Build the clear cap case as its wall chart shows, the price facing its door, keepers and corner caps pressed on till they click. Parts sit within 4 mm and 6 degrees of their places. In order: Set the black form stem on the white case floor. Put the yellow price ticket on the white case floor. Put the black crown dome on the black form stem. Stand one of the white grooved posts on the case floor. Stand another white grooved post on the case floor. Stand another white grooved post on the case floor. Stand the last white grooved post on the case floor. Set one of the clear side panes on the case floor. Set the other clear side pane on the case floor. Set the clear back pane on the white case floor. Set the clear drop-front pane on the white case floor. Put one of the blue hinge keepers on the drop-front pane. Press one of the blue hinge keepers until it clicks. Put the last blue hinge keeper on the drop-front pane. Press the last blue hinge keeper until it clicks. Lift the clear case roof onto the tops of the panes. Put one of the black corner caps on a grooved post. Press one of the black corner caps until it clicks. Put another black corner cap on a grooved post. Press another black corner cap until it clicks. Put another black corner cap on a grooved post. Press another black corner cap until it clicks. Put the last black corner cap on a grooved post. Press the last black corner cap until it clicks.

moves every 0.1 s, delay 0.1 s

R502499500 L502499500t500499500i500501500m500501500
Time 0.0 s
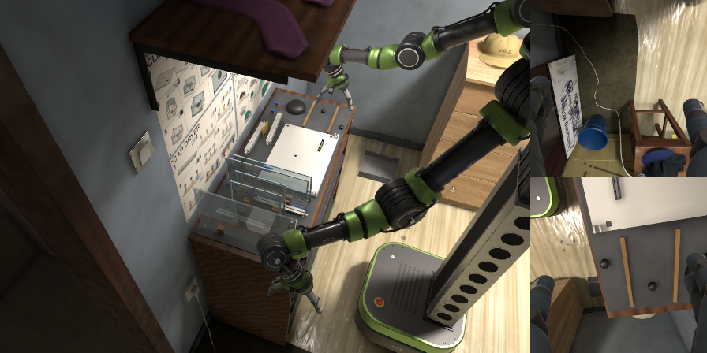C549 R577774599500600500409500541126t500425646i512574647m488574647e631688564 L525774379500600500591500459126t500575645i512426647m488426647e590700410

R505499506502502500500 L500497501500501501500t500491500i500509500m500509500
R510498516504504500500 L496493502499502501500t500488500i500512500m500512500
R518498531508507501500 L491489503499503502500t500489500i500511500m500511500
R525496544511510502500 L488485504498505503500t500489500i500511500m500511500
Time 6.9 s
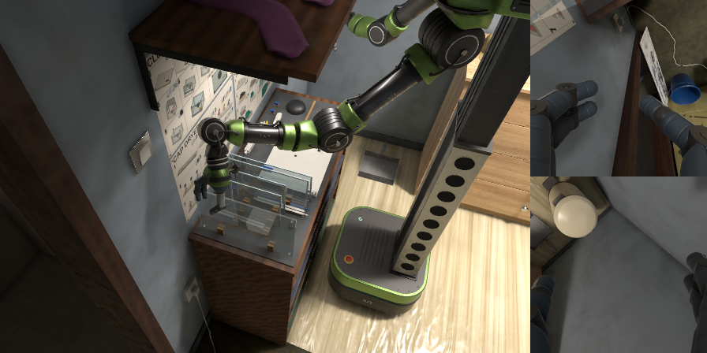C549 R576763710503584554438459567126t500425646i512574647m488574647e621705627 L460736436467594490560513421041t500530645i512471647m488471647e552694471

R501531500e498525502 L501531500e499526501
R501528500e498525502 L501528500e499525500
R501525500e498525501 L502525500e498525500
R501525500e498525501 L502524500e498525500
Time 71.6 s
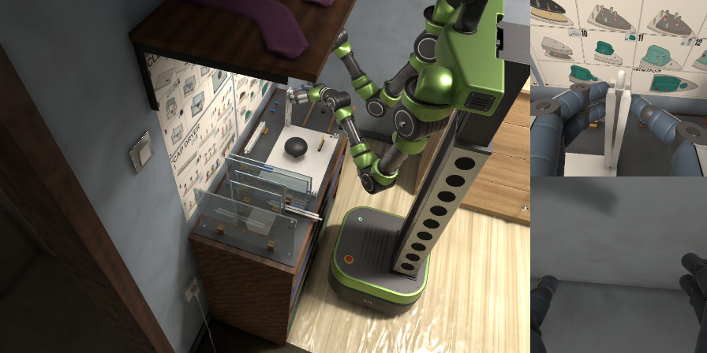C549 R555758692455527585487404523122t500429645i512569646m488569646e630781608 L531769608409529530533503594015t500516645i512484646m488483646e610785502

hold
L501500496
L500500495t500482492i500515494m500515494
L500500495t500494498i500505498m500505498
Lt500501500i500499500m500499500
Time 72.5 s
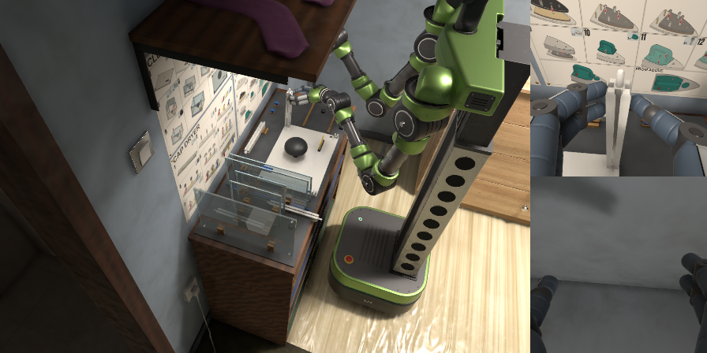C549 R555758692455527585487404523122t500429645i512569646m488569646e630781608 L531769607409529530533503594022t500519645i512480646m488480646e610786501

Lt500507500i500494500m500494500
hold
hold
L501499499
L507497497
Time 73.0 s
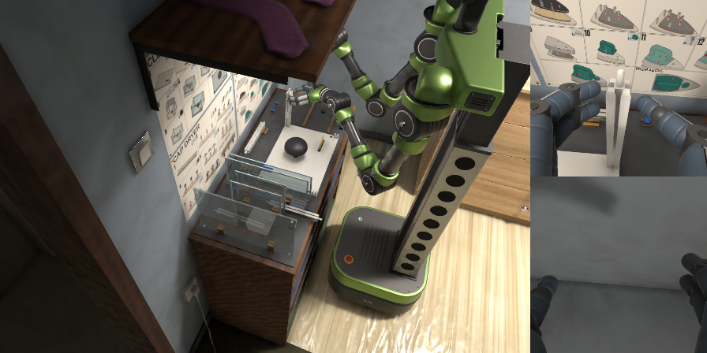C549 R555758692455527585487404523122t500429645i512569646m488569646e630781608 L531769607409529530533503594035t500527645i512474646m488474646e610786501

L514495494
L523492491
L529490489
L528490489
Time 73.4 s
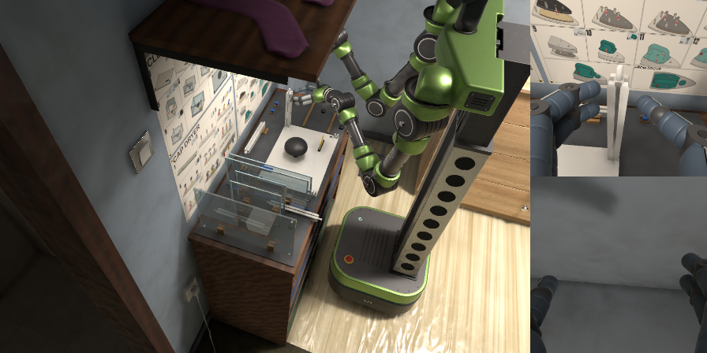C549 R555758692455527585487404523122t500429645i512569646m488569646e630781608 L536768605409529530533503594036t500527645i512474646m488474646e611786500

L524492490
L515495493
hold
hold
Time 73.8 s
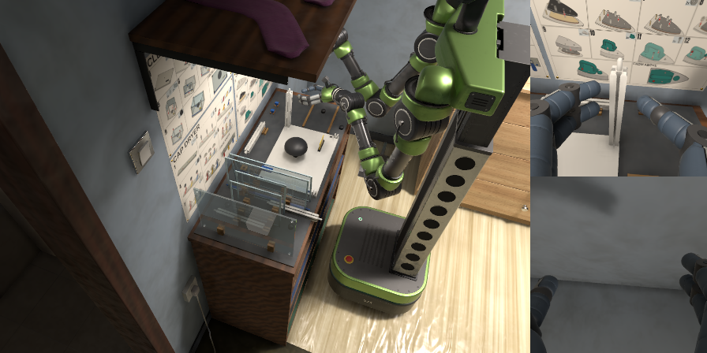C549 R555758692455527585487404523122t500429645i512569646m488569646e630781608 L543765603409529530533503594036t500527645i512474646m488474646e614787496

hold
R495499490504494496500t500505500i500495500m500495500 L495493490500497500500
R489500482507488491500t500513500i500488500m500487500 L489485479500493500500
R482501471512480485500t500513500i500488500m500487500 L479475465500488501500
R478501465514476481500t500513500i500488500m500488500 L471469454500483501500
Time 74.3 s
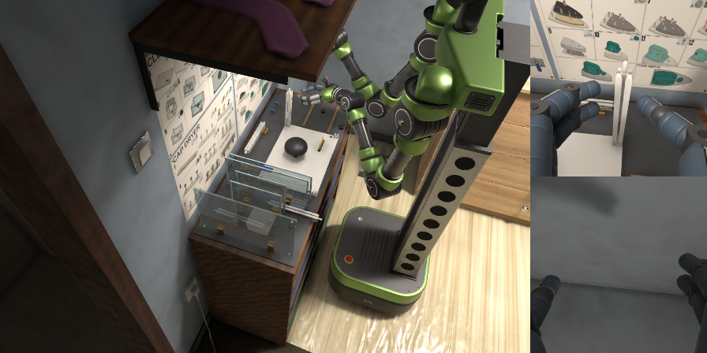C549 R554758690451526583482404519113t500434645i512564647m488564646e631782607 L542763600408529528530503595036t500527645i512474646m488474646e614787496

R475502461516473479500t500513500i500488500m500487500 L464464448499480501500
R474501461517472478500t500513500i500488500m500487500 L461462445499478500500
R474502461517472478500t500513500i500488500m500487500 L460461443499477500500
R474502462517472478500t500512500i500488500m500488500 L460461442500476500500
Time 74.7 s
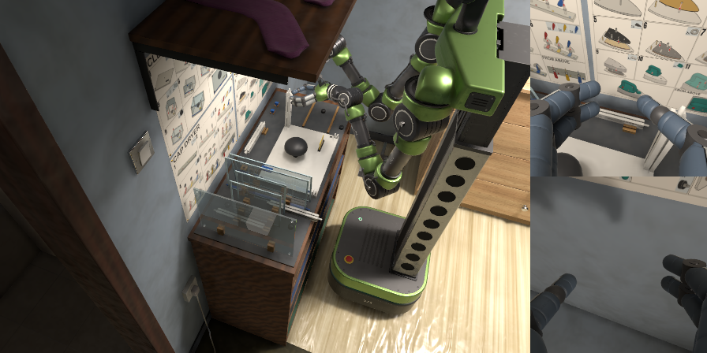C549 R544758676432526569456411489077t500453645i512547647m488546646e632783601 L529751582404529505507504600036t500527645i512474646m488474646e610786500

R474501461516472478500t500512500i500488500m500488500 L461460441500476501500
R474500461517472478500t500512500i500488500m500488500 L462460440500477501500
R474500461517472478500t500512500i500488500m500488500 L463461439500477500500
R473501461517472478500t500512500i500488500m500488500 L463461439500477500500
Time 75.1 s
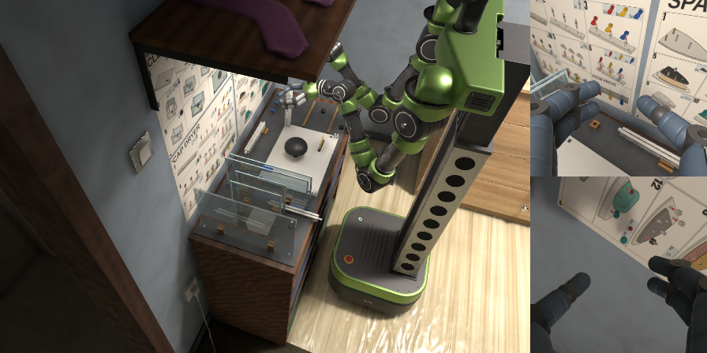C549 R536759664421532552444427461053t500465645i512536647m488534646e631783600 L517740564406528483484504599036t500527645i512474646m488474646e605784505

R473501460517472478500t500502500i500498500m500499500 L464461439500478500500
R473501459518471478500t500506499i500495499m500495499 L465461439500478501500
R474501458518471479500t500501500i500499500m500500501 L467462440501479501500
R474502458518472479500t500506499i500495499m500495499 L469464443501481501500
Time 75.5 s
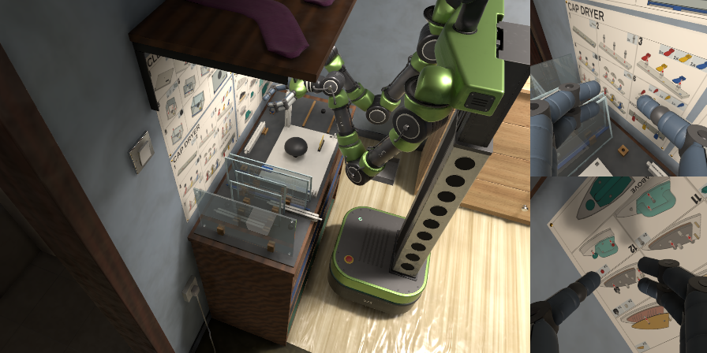C549 R525760649417546531449456426035t500474645i512527646m488526646e625781597 L504725540414528457456504590036t500527645i512474646m488474646e591779513

R474501459518472479500t500501500i500498500m500498500 L475470453501484500500
R474501460518472478500t500502500i500498500m500498500 L482477465500488500500
R475501460518472478500t500507498i500495499m500495499 L490486479
R475500460518473478500t500501500i500499500m500499500 L496493490
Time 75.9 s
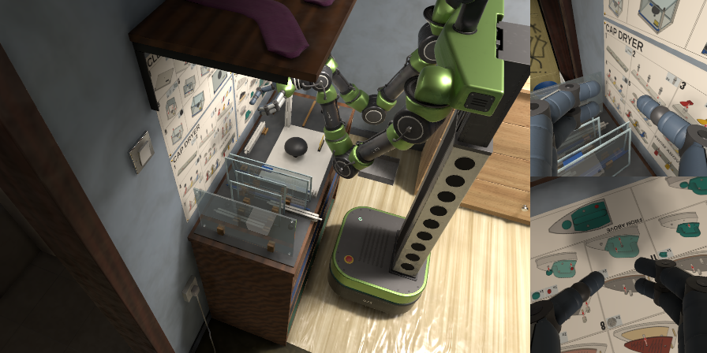C549 R518761636422560517466481408029t500477645i512524646m488523646e620780595 L496717526422529444442503582036t500527645i512474646m488474646e582775515

R475500460518473478500t500505499i500496499m500496499
R476501459518473478500t500496502i500501501m500502501
R477503458518472478500
R478505457518472479500m500502501
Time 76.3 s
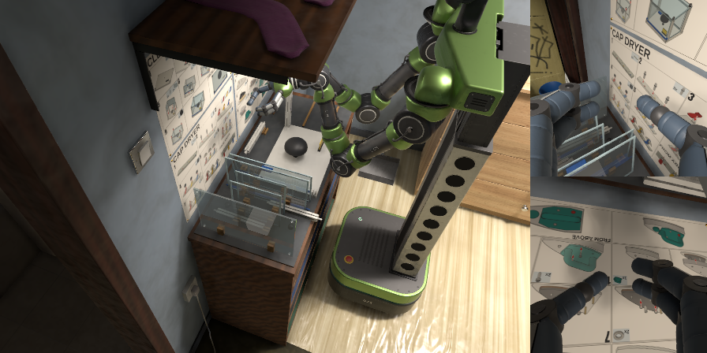C549 R509762622435576509495507400023t500481644i512521646m488521646e611775592 L495715523424529442440503580036t500527645i512474646m488474646e581774515

R479509456519472480500
R480514455519471481500t500499500
R481522453519471483500
R482529452519470485500
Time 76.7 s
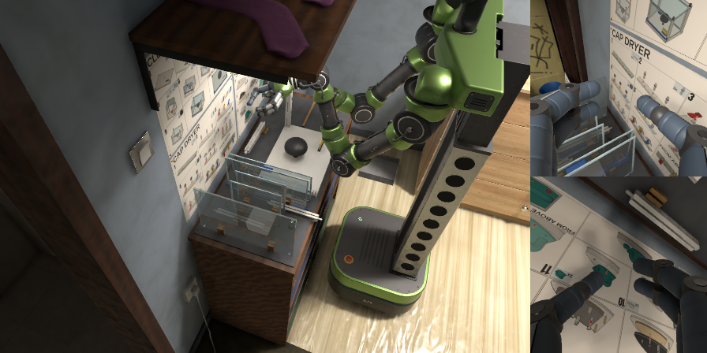C549 R502766608453588509531526409028t500477646i512522647m488522647e604771587 L495715523424528442440503580036t500527645i512474646m488474646e581774515

R484540453519468487500
R486549454519467490500
R490555458516468494500
R493557462514470497500
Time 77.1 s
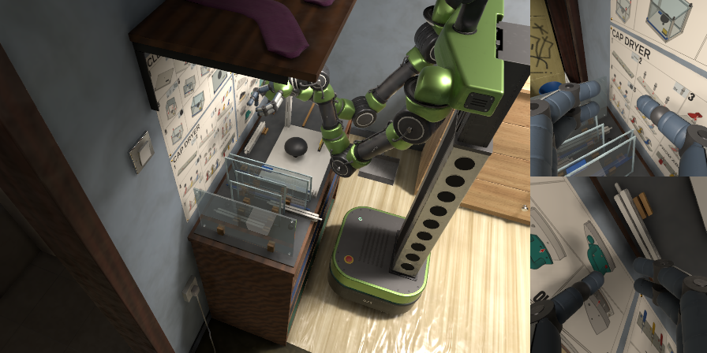C549 R496780590464592515569537438029t500477646i512522647m488522647e607773580 L495715523424529442440503580036t500527645i512474646m488474646e581774515

R497549470510476499500
R499538478506482500500
R500522488503489500500
R501510495
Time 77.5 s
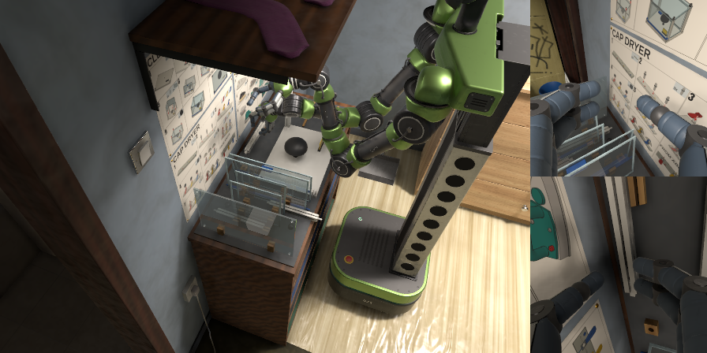C549 R494795581463591516583541462029t500477646i512522647m488522647e612776579 L495715523424528442440503580036t500527645i512474646m488474646e581774515

hold
R501500500
hold
hold
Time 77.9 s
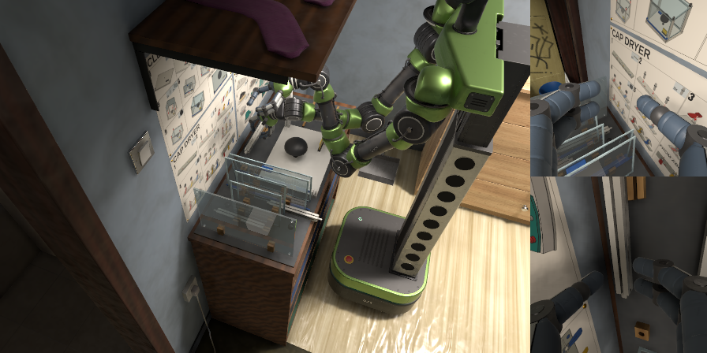C549 R494798579462591516585541466029t500477646i512522647m488522647e613776579 L495715523424528442440503580036t500527645i512474646m488474646e581774515

hold
hold
R501499501 L502499500
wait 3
R498511503
R494522505
